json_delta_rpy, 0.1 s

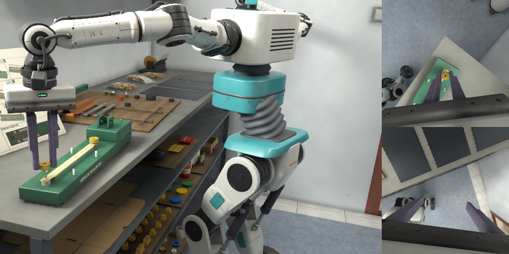R 360 -400 198, 0 0 -100, -13 -99 0, 128. L 48 821 88, 0 0 -100, 38 92 1, 24. Base. Camera -666 1231 428, 59 -75 -30, -77 -63 5

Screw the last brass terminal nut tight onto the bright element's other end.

{"left": {"grip": 0.00}}
